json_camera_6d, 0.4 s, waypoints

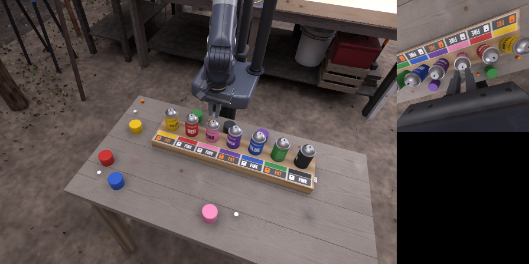R 57 -69 908, -2 66 75, -93 -29 22, 13. Base. Camera 820, 2 -66 -75
{"arm": {"position": [0.057, -0.069, 0.908], "rotation": [-0.360, 0.698, -0.619, -0.933, -0.285, 0.221], "gripper": 0.013}, "base": [0.000, 0.000, 0.000]}

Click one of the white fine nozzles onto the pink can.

{"arm": {"position": [0.058, -0.065, 0.912], "rotation": [-0.360, 0.698, -0.619, -0.933, -0.283, 0.223], "gripper": 0.007}, "base": [0.000, 0.000, 0.000]}
